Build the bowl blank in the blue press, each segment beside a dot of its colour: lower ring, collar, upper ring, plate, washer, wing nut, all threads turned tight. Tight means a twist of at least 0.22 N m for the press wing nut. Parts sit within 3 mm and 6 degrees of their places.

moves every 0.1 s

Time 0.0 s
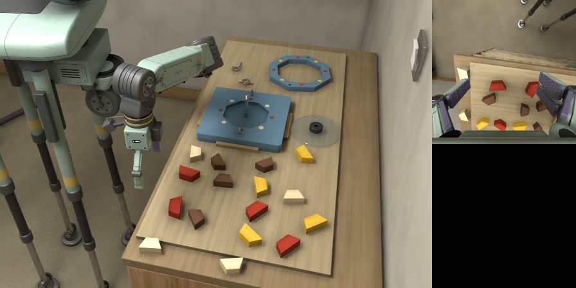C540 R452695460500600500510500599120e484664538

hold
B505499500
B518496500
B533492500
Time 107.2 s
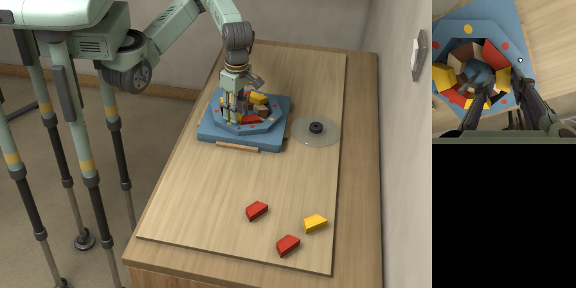C540 R508705530500600500443500418036e481652617

R503485473500487500500e521491476
R506489455500479500500e537496461
R508495441500473500500e545499448
R508499436500470500500e543501441
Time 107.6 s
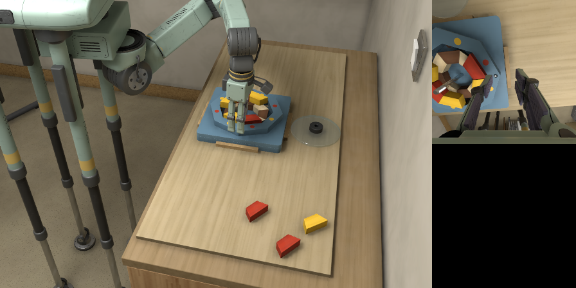C540 R510701514500600500466500406045e494650602

R508502432500468500500e539501436
R509505431500468500500e535508434
R509508432499468499500e526505435
R508510431499468499500e517498434
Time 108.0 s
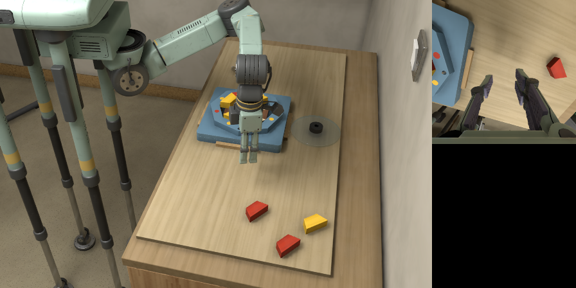C540 R513703485499600501512501401045e509651574

R508510432499468499500e513505435
R509511434499469499500e510513437
R508513444499473500500e505511446
R506512456499479499500e500505459
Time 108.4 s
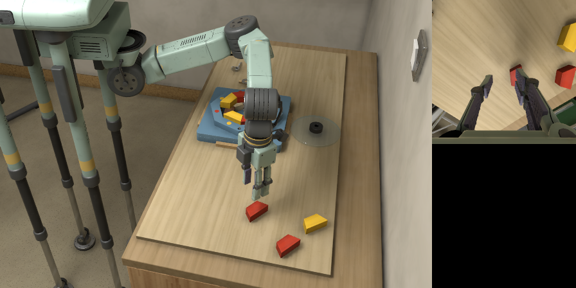C540 R517707458499600501553501415045e513654547

R504510471499487499500
R503509486499494499500
R502507496
R500504499499499500500
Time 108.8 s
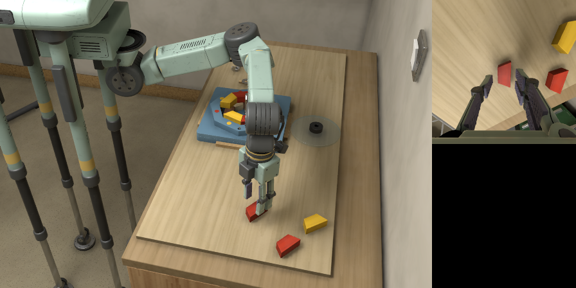C540 R518711450500600500564500423045e513655540

R500502500
hold
hold
hold
R500504501
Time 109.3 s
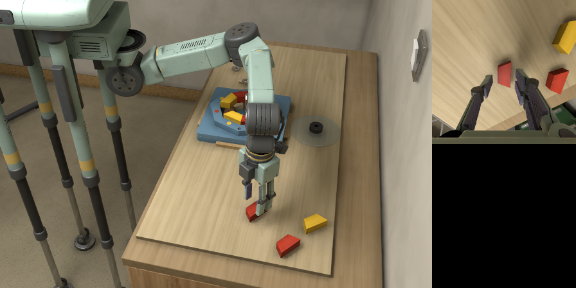C540 R518711450500600500564500423045e513656540

R501509501
R501511501500500499500
R501511500500500499476
R500508500
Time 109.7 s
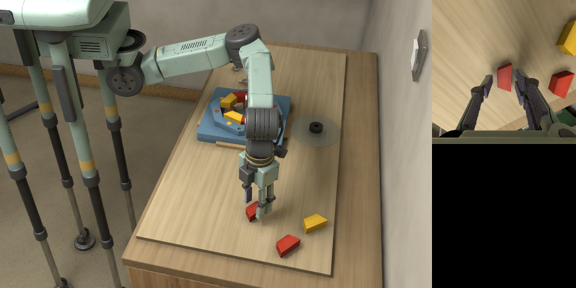C540 R518715450501600500564500423044e513657540

R500504500
R500501500
hold
hold
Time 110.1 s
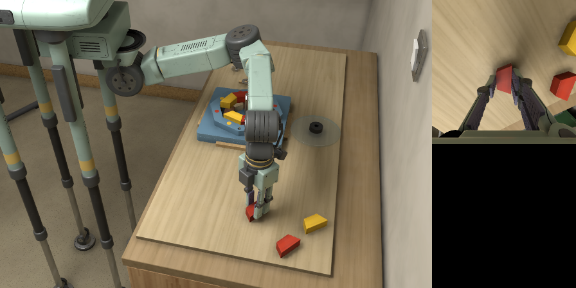C540 R518717450501600500564500423029e514658540

hold
hold
R501492504500499500500
R502484511500497500500
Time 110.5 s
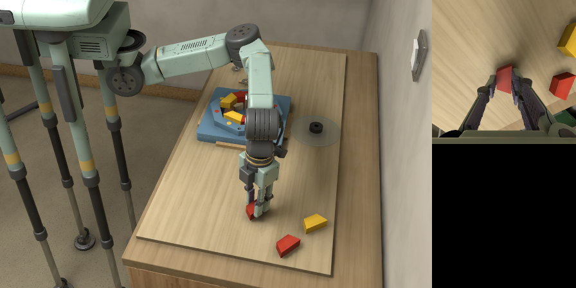C540 R518715451501600500565500424029e513657541

R504479529500491500500
R506479547500485500500
R508481558500482501500
R509483563500481501500e490489560
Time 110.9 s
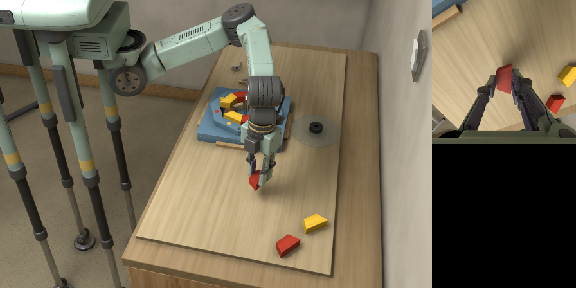C540 R521706471501600499580499440029e511651558

R509486565501480501500e486491560
R509488567501479501500e481491560
R509489567501479500500e477493557
R509490567501480500500
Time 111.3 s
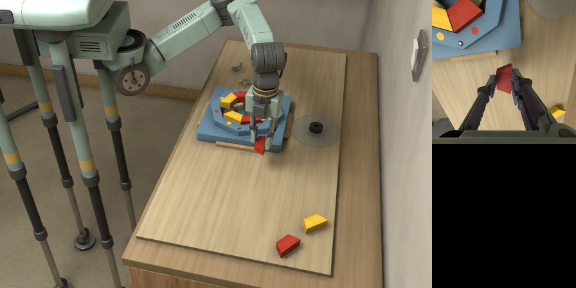C540 R525701499501600500594499466029e504647584

R509492567501480501500
R509493566501479501500
R509494567501479501500
R509495566501480500500e464502542
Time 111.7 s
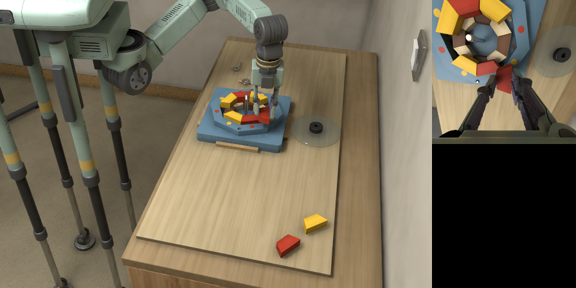C540 R528698524500600500600500492029e489646606

R508498557500482500500e469505534
R506501548501485500500e474504526
R504503531501490500500
R502504516501495500500
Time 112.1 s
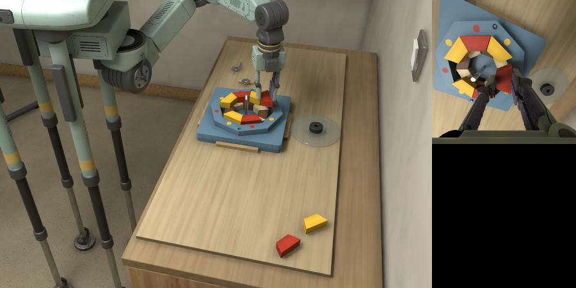C540 R530698545500600500599500515029e478648617

R502504506
R501504501
hold
hold
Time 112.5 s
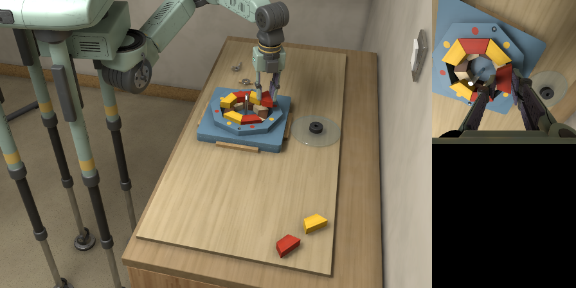C540 R531700546500600501599499515029e477648618

R500500500
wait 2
R501504500499500500500
R501508500
R501510501
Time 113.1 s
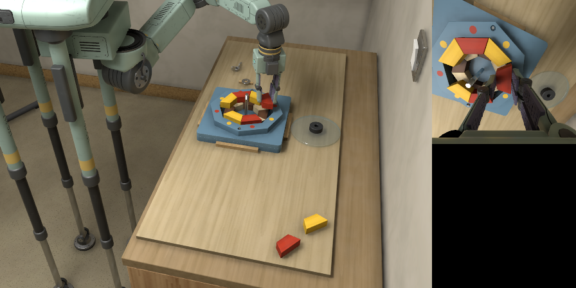C540 R531702546500600500599500515029e477649618

R500510501
R500510501
R501509501
R501507501
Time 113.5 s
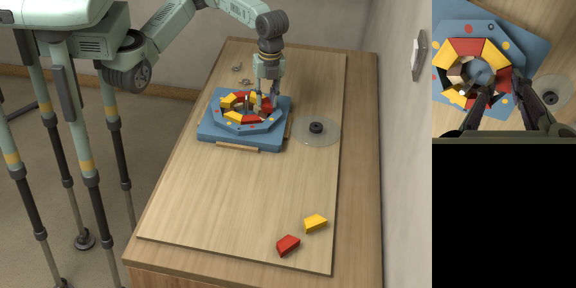C540 R531706546500600500599500516029e478651619

R500504500500500500510
R500502500500500500507
hold
hold
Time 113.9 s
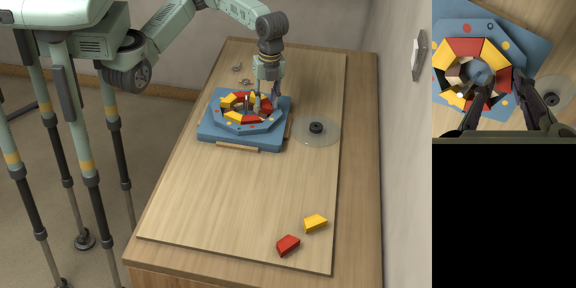C540 R531707546500600500599500515036e478651619

hold
hold
R501493497500501500500
R502487491500503500509
R505486474500509500500
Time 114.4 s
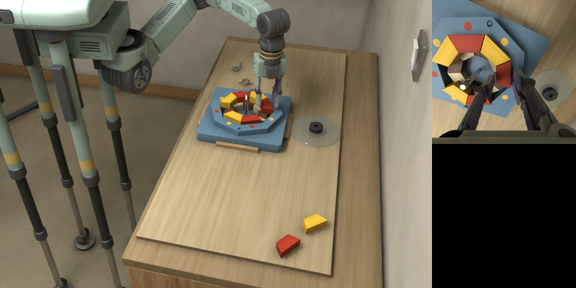C540 R532703544500600500599500512039e479650618

R508489456500515500500
R511493442500520500500e540500460
R513497436500522500500
R513500435500522500500
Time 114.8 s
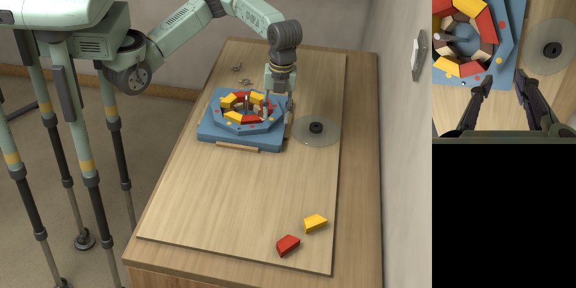C540 R537701519499600500598501483045e494649602

R512502436500522500500
R512503436499522499500
R513504435499522499500
R513506434499522499500
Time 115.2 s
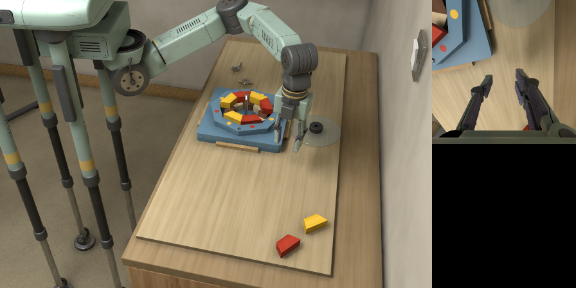C540 R542702491499600500588501452045e508651577

R512507436499522499500e519513439
R513507435499522499500e514514436
R513508437500521499500e508513435
R513509435500522499500
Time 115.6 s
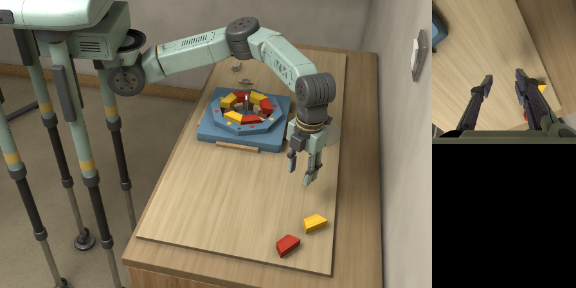C540 R547705464499600501568501427045e514656550

R513510438499521499500
R512511444499519499500
R510511456499516499500
R507509472499510499500
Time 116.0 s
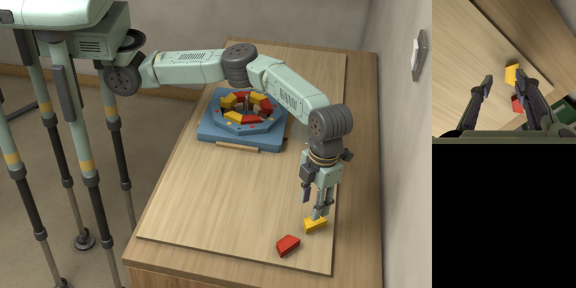C540 R552709442499600500546501411045e511662522

R505508485499505499500
R503506496
R501504499
R501502500
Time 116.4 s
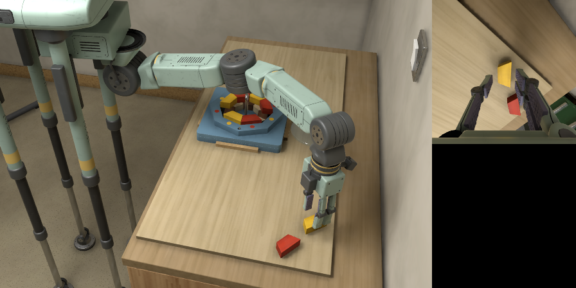C540 R552711440500600500544500410045e509663518

hold
hold
hold
R501504501
R501508500
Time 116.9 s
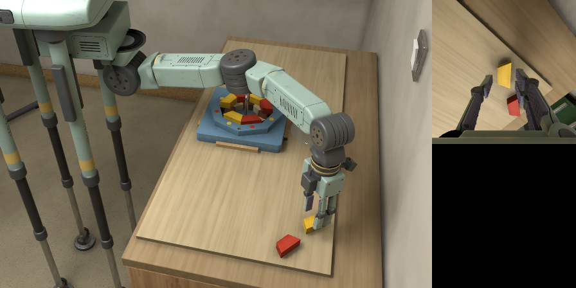C540 R553712440500600500545500410045e510664518

R501511500
R500511500501500499476
R500509500
R500505500500500500500
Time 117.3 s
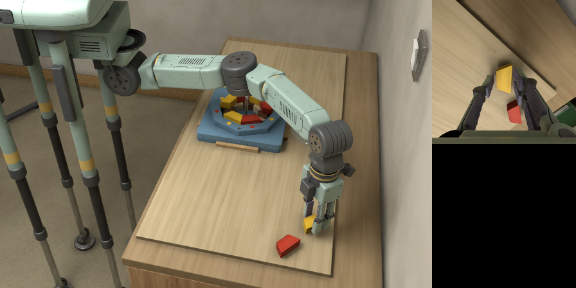C540 R553716440501600501545500411036e510666519

hold
hold
hold
hold
hold
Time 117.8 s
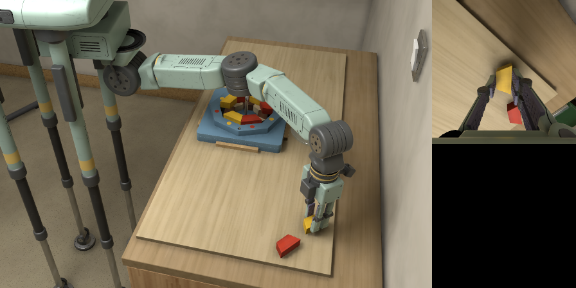C540 R553717440500600500545500411029e510666519

R499494504
R497488512500499500500
R493484529500496500490
R489483546500493500500
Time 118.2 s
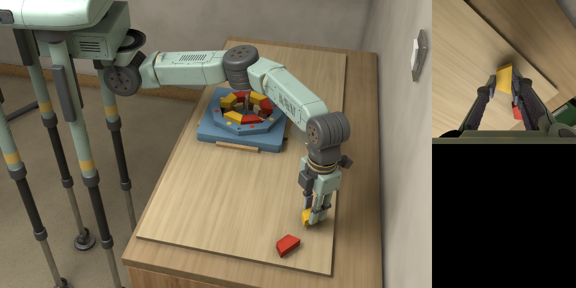C540 R551713445501600500547500412029e512663526

R486483558500491501500
R485484564500491501500
R484486564500491501500
R483486566501490502500
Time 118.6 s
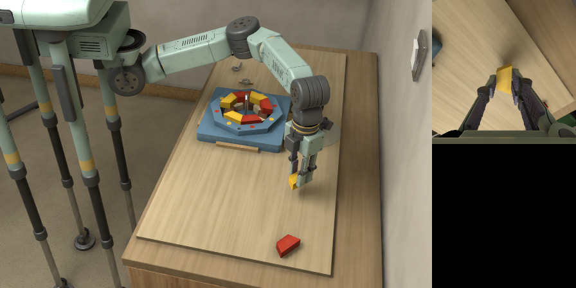C540 R545706471502600499558498418029e514656556

R483487566501490502500
R484489566501490501500e483494563
R484490565501490501500
R484490565501491501500
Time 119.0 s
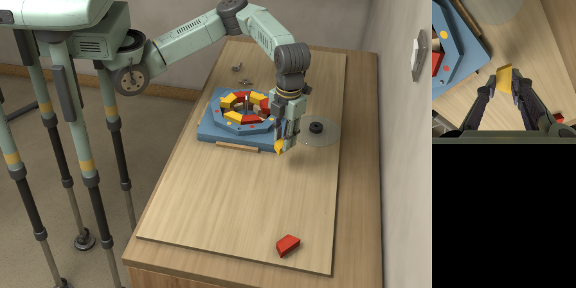C540 R538701499501600500569499428029e507653583

R483491566501491501500
R484492565500490501500
R486495557500491502500e468503546
R488498549501493501500e472506537
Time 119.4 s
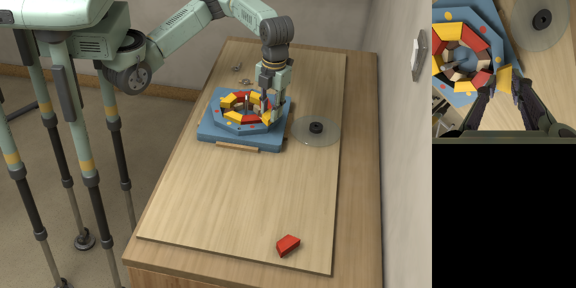C540 R531698525501600500578499437029e493652606

R491501534501495501500
R496503518
R499504506
R500504502
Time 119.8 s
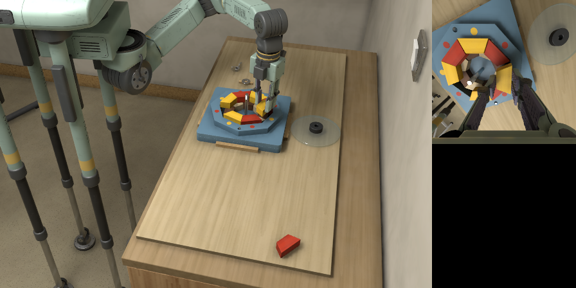C540 R529699535500600500581500441029e487654613

R500502500
hold
hold
R501501500500499500500
R501503500
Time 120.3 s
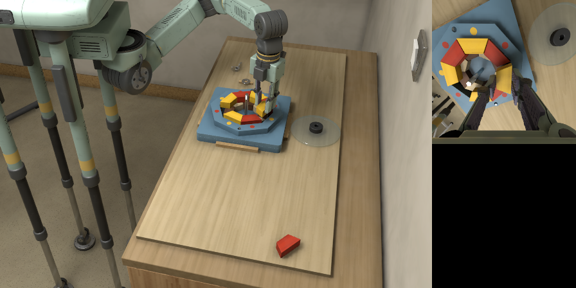C540 R529700535500600501581500441029e487654613

R501505500
R501506500
R500505500
R499505501
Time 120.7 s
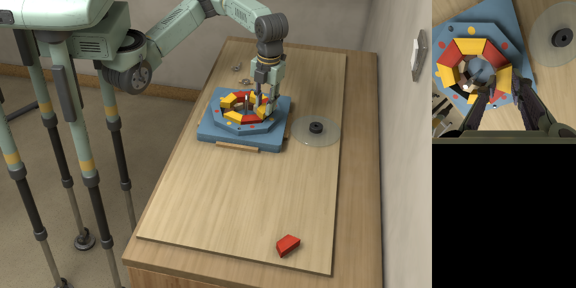C540 R529702535500600501581500442029e487655613

R499505501
R499505501499500500500
R499505500
R500505500
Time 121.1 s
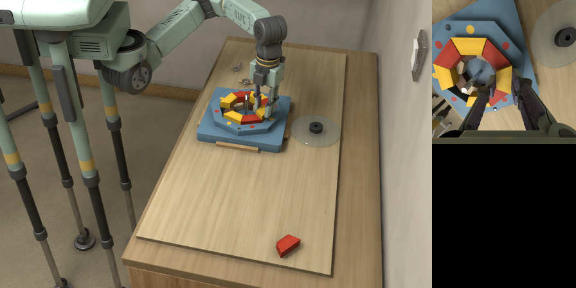C540 R529704535500600500581500442029e487656614

R500505500
R500506500
R500505500
hold
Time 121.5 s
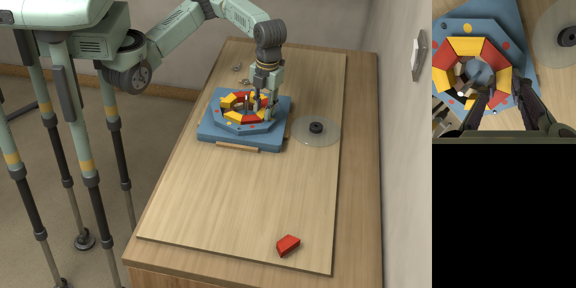C540 R529707535500600500581500442029e487657614

hold
R500500500500500500510
R500500500500500500507
hold
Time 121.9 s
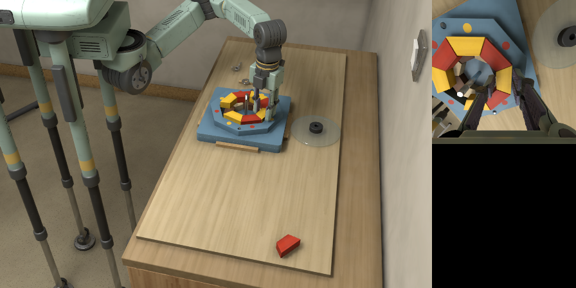C540 R529707535500600500581500442036e487657614

hold
hold
hold
R500492497
R501483490500501500509
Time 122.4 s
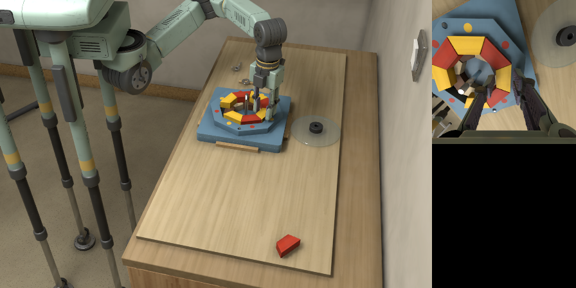C540 R529704534500600500581500442036e487657614

R502480471500502500500
R502483451500504500500
R503489439501504500500e532488452
R503495435500505500500e532492446
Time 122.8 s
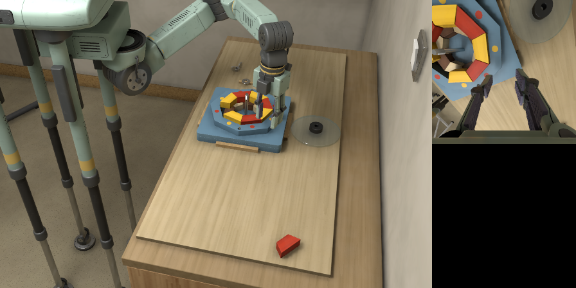C540 R530698516500600500578500438045e497651599

R503499434500505500500e529496445
R503502434500505499500
R503504434499505499500
R503506433499504500500
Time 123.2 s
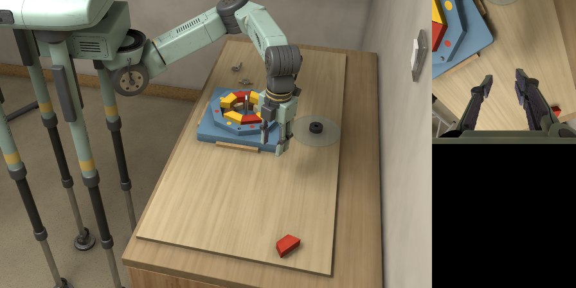C540 R531699485499600501573501432045e508649574

R504507433499504500500
R504509434499505499500
R503510434499505499500
R503511434499505499500
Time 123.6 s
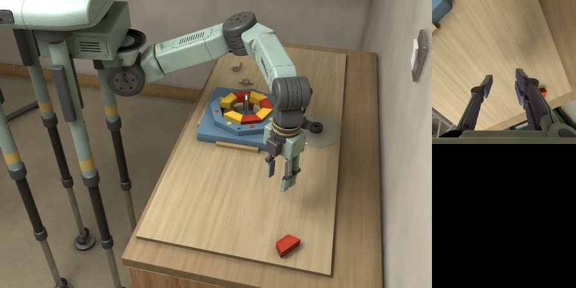C540 R533702456499600501568501427045e512651547

R504512433499505499500
R504513436499505499500
R504514442499504499500
R503514451500503499500
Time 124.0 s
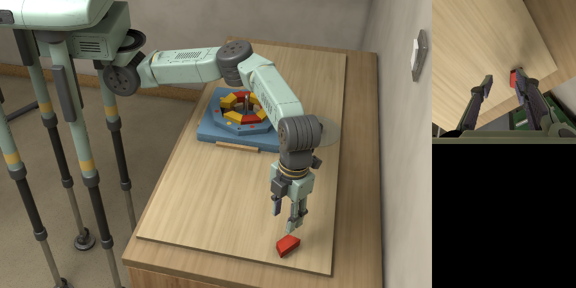C540 R534707430499600501563501422045e507657518

R503512468500502499500
R502509483
R502507495499501499500
R501505499
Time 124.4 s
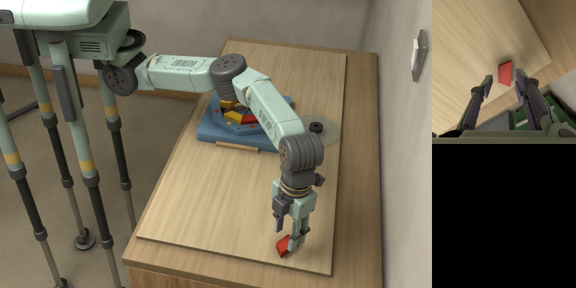C540 R534711423499600501562501421045e503661507

R501503500
hold
hold
hold
R501504501
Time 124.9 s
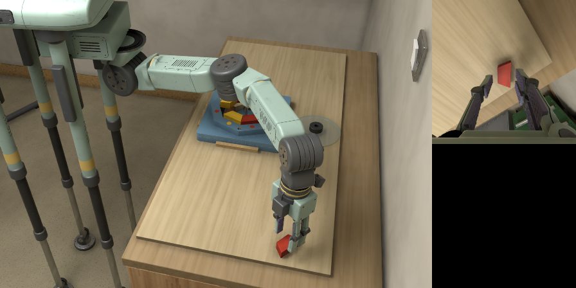C540 R534711423500600500561500421045e504661508

R501508501499499500500
R501511500
R501511500500500500476
R500508500
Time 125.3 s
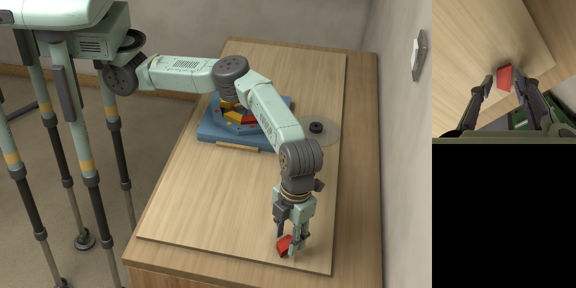C540 R535715424500600500562500422044e505663509

R500505500
hold
hold
hold
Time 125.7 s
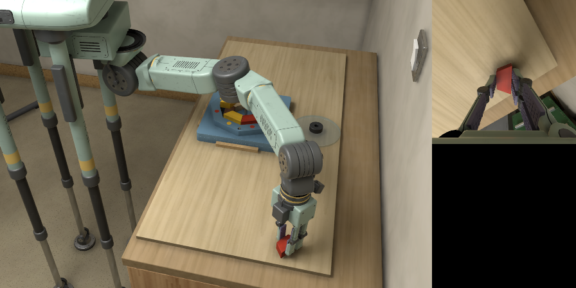C540 R535717424500600500562500422029e505664509

hold
hold
R499495503500501500500
R497490509500504500500
R493487524500512500500
